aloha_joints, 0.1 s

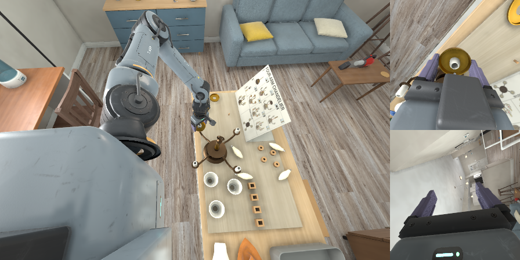R joints -20 138 -18 126 58 -50 26, 579 -395 1482, 98 -5 18, 18 24 -95, 94. L joints 55 90 -106 112 -41 -17 -132, 230 484 934, 1 0 -100, 83 55 0, 74. Torso joints 612. Base. Head 85 63. Camera 165 62 1725, 4 44 -89, 100 -9 0
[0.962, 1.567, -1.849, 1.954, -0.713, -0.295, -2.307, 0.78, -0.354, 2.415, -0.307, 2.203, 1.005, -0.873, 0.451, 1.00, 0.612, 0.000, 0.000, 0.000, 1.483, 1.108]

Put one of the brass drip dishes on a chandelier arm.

[0.953, 1.555, -1.854, 1.944, -0.698, -0.298, -2.308, 0.68, -0.354, 2.415, -0.307, 2.203, 1.005, -0.873, 0.451, 1.00, 0.612, 0.000, 0.000, 0.000, 1.481, 1.108]
